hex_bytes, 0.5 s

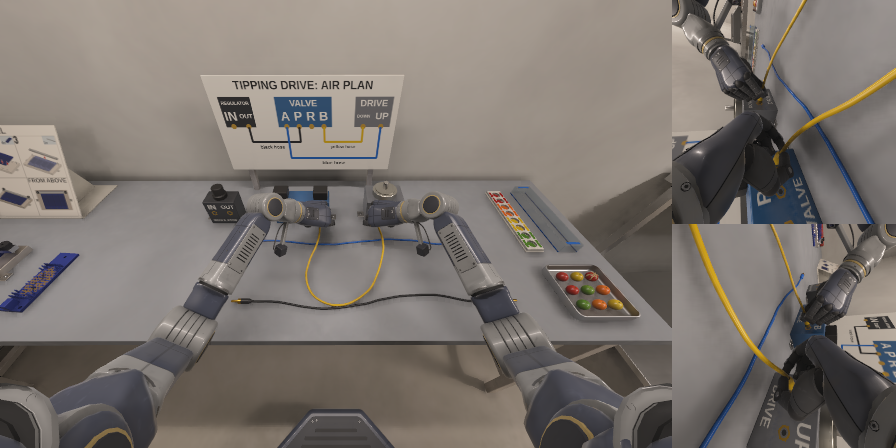R 127 549 534, -1 79 61, -100 -1 0, 0, tips 18 38 105, 19 53 107, 7 44 69, -10 40 61, -21 40 55. L -51 548 533, 0 79 61, -100 0 0, 0, tips 18 -38 106, 19 -55 108, 7 -44 71, -10 -40 63, -21 -39 57. Base. Head 0 46. Camera 587, 0 72 70, 100 0 0

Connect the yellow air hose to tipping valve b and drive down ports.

7727FD855800800800FFF8037EC8137F881781E8018027BB80280B7CE7F880D7DE77380B856800800800FEC8067B27BA8108487C08017FE7CF8027FC7CC7F87F87DB7FA8007FF800800
